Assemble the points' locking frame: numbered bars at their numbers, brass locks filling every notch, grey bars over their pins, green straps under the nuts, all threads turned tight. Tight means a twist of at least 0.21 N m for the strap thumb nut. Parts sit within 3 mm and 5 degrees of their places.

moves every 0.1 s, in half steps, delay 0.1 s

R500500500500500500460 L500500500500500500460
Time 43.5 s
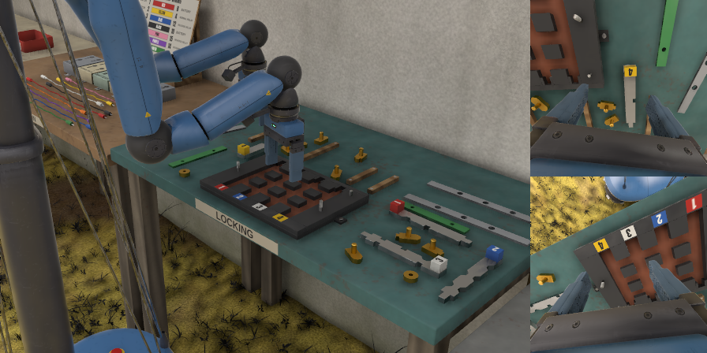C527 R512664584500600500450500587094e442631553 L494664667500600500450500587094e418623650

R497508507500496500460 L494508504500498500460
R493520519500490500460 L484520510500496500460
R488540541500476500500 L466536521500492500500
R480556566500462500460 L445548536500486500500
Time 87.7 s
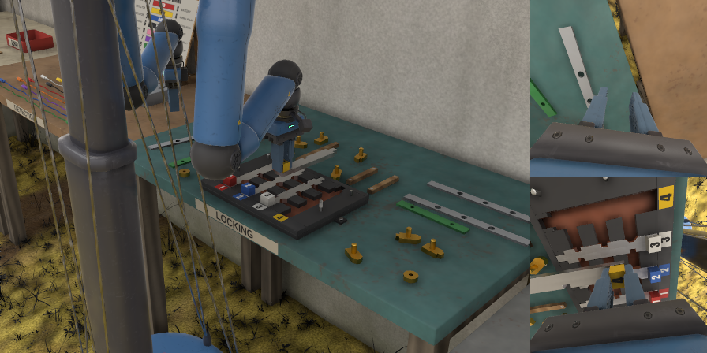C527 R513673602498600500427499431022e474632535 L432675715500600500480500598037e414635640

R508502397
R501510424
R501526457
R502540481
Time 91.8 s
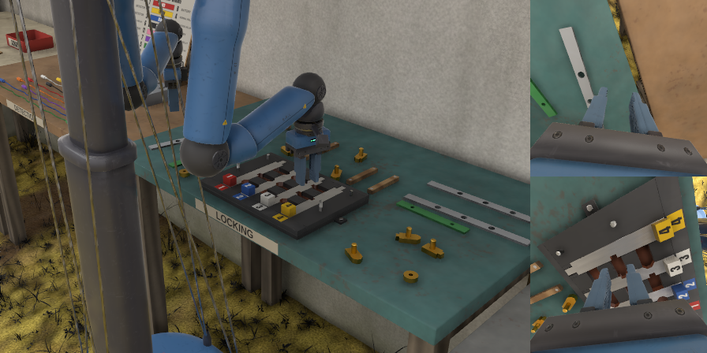C527 R528678599501600501410501457028e471633540 L432674715500600500480500598037e414635640

R556498597500550500500
R557498596502546501500
R554498593503540500500
R550500588503534500500
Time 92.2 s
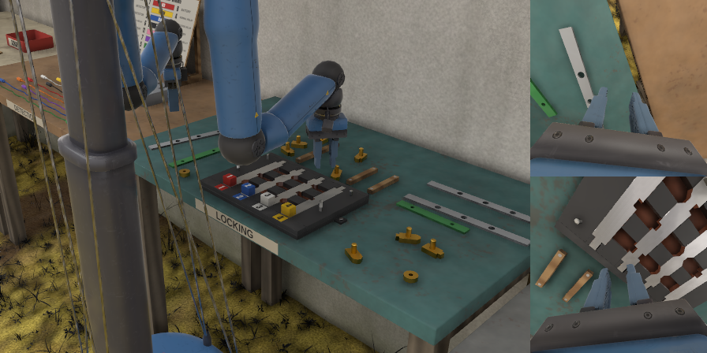C527 R541677622501600500400501492028e489635559 L432674715500600500480500598037e414635640

R542510569501526498500
R530520549500518500500
R515524527502510501500
R507520511503504500500
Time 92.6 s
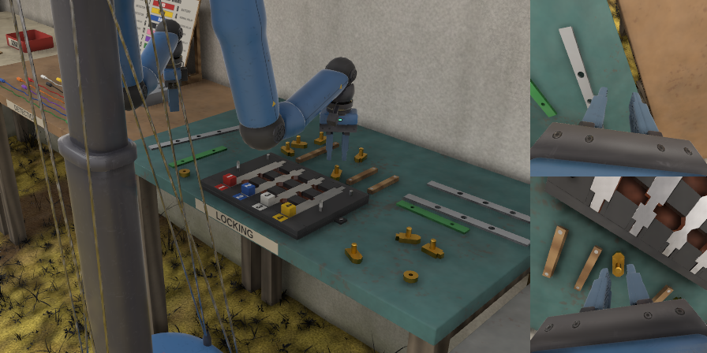C527 R549680636500600500401500511028e500633572 L432675715500600500480500598037e414635640

R502512501
hold
hold
hold
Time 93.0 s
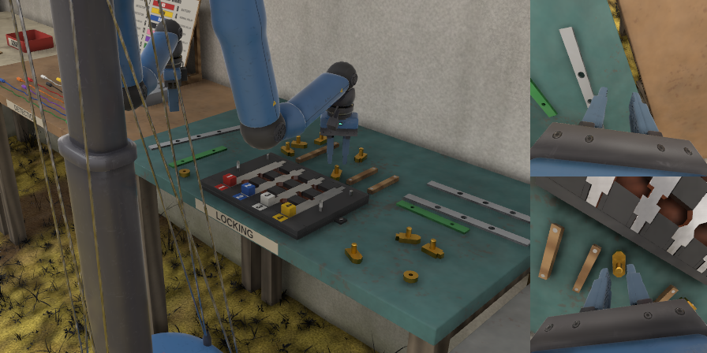C527 R549683636501600501401501512028e500632573 L432674715500600500480500598037e414635640

R502518501
R502536501
R500534500
R500522500500500500472
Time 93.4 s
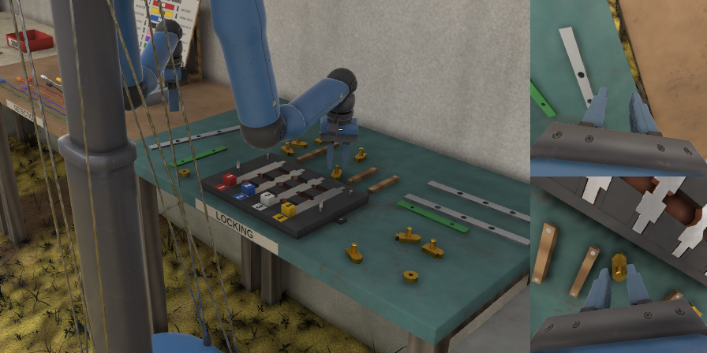C527 R550688637501600501401501511028e500632573 L432675715500600500480500598037e414635640

R500512500
hold
R500502500
hold
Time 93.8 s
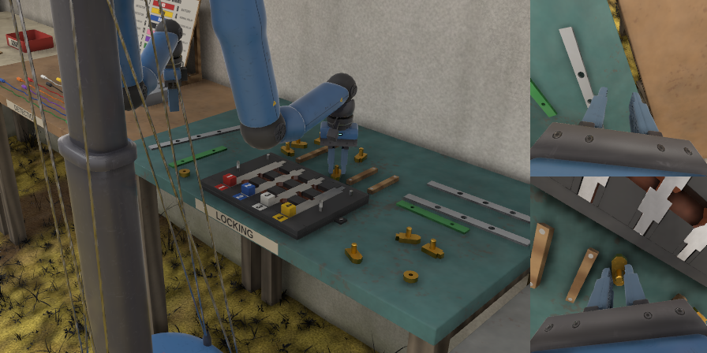C527 R550690637501600501401501511014e500632573 L432674715500600500480500598037e414635640

hold
hold
hold
R500486500
R498470499
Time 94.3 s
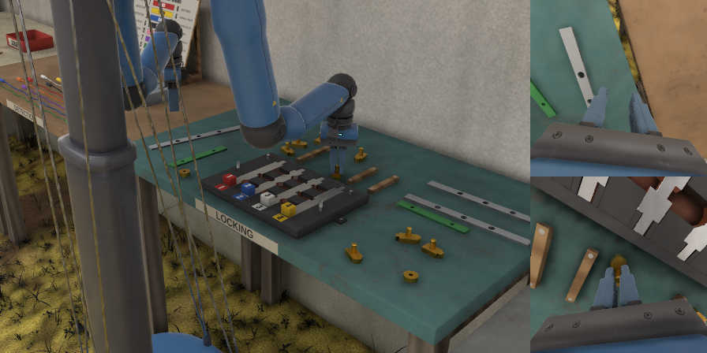C527 R549690636500600501401500511011e500632573 L432675715500600500480500598037e414635640

R493448499500498500500
R482434494500492500500
R460442486500480500500
R436458478498470499500
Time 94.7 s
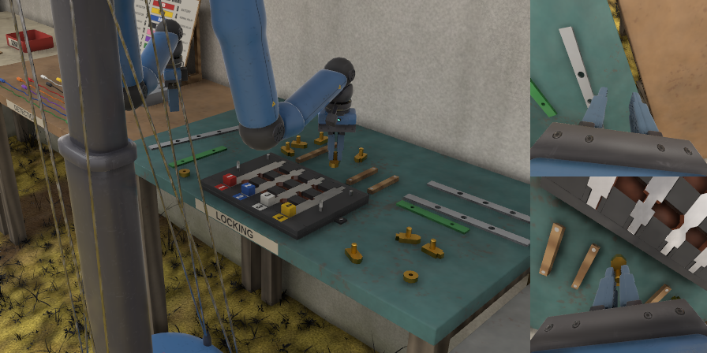C527 R547678636501600501400501507011e499633572 L432675715500600500480500598037e414635640

R411478468498456499500
R395494463499444502500
R388500468499438502500
R390500474499434502500
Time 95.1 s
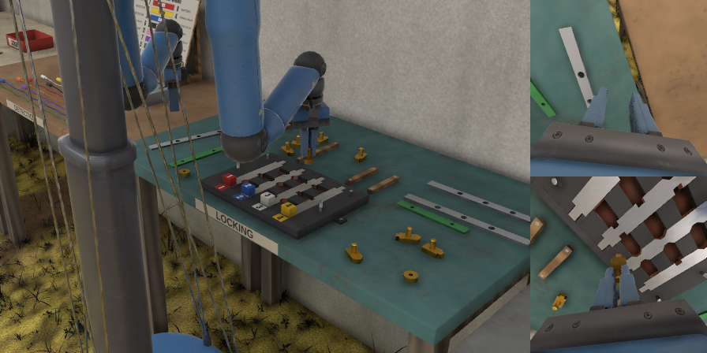C527 R526674628501600500404501470011e490635562 L432675715500600500480500598037e414635640

R387502469500434503500
R385502458500440503500
R399504456500452500500
R421508461500462500500
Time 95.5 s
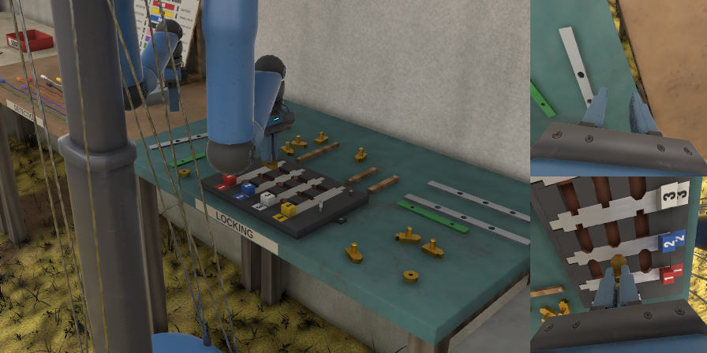C527 R501675620501600501428501430011e484635546 L432675715500600500480500598037e414635640

R450522473500476503500
R474536487500490503500
R491534495499496502500
R498524499
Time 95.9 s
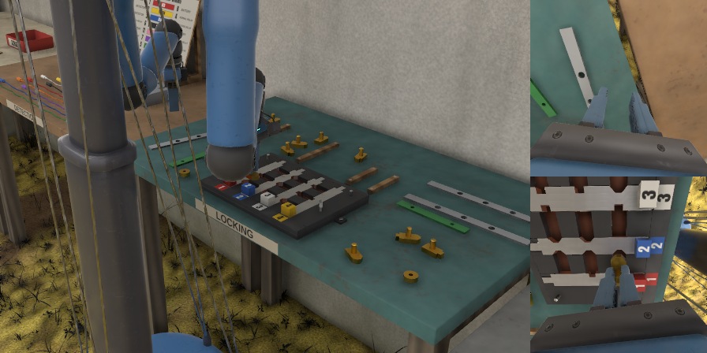C527 R492680615500600501440501420011e484633536 L432674715500600500480500598037e414635640

R500512500
R500504500
hold
hold
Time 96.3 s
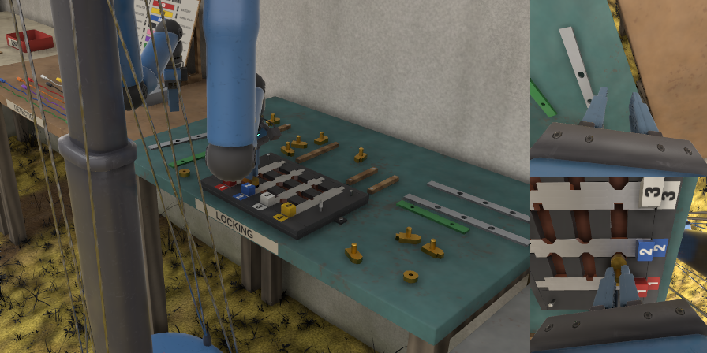C527 R492683615500600500440500420011e484633536 L432674715500600500480500598037e414635640

R500502500
R500506500503500500500
R498508499
R498508499
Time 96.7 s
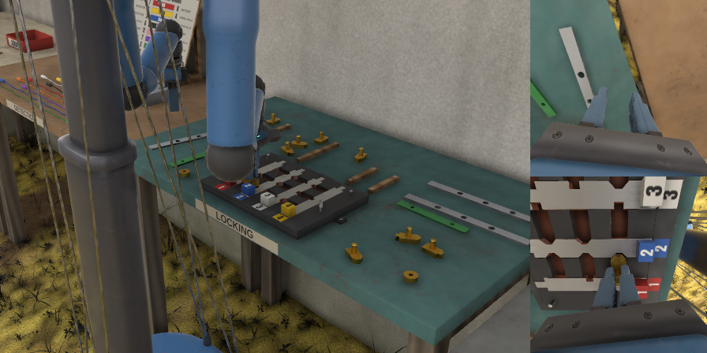C527 R492684615500600501440501420011e484633535 L432675715500600500480500598037e414635640

R500506500
R500506500
R500504500
hold
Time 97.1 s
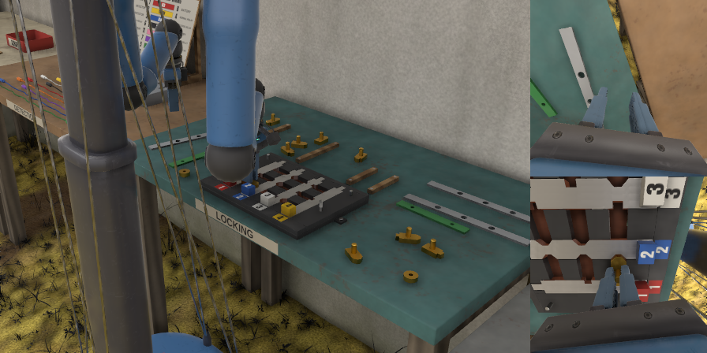C527 R492686615500600502440501420011e484633535 L432674715500600500480500598037e414635640

hold
R500504500
R500510500500500500510
R500508500
R500504500
